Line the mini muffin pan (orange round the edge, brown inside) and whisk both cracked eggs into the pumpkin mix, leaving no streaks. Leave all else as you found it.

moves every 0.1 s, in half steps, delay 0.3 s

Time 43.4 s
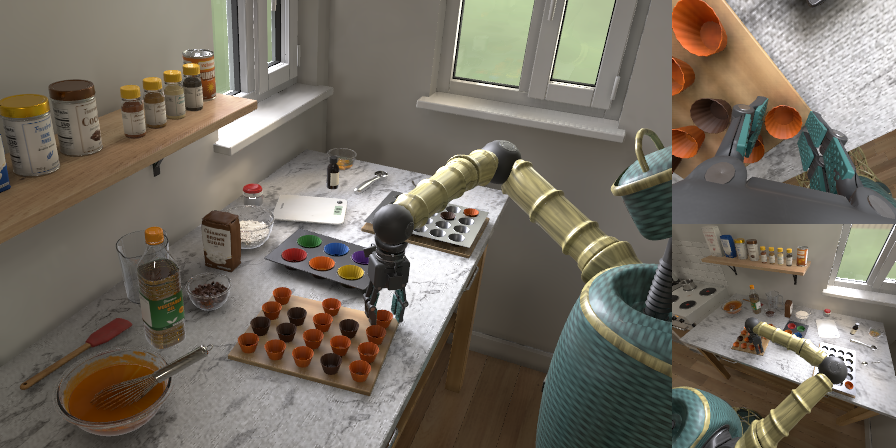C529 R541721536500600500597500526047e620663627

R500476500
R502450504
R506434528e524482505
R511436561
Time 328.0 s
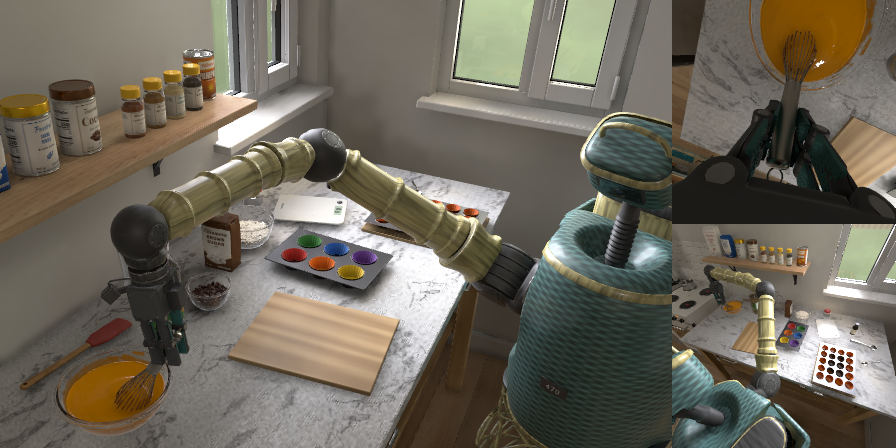C529 R438685459512599497520501598022e501634558

hold
R500500500
hold
hold
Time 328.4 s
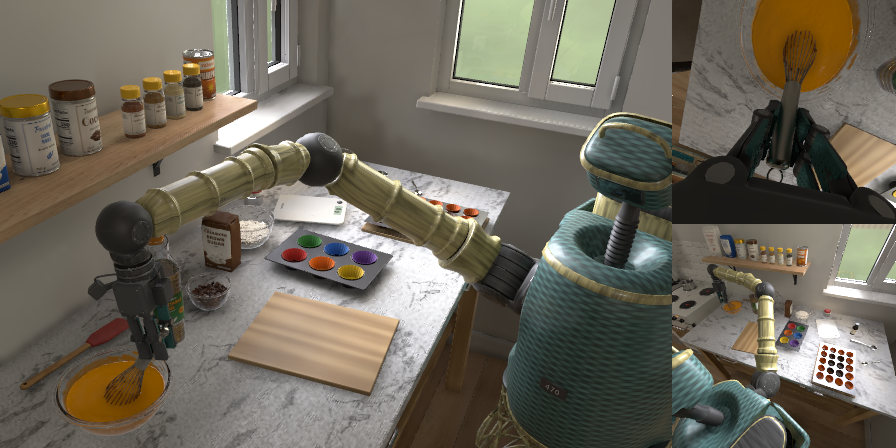C529 R433686461513599497520500598022e500635557

hold
R504502500501496506500
R508508503501490513500
R514512507504484520500
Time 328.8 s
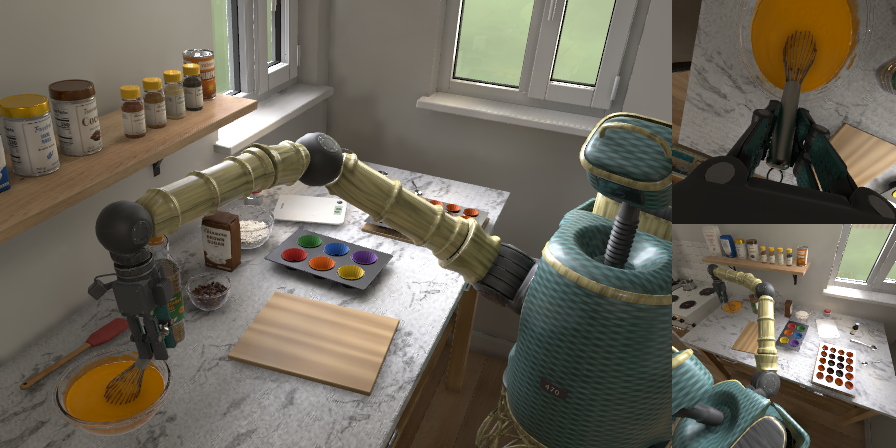C529 R433686461513599497520500598022e500636557

R517516508504480524500
R518520512502476525500
R519524518501474523500
R518528523500474524500e512498558
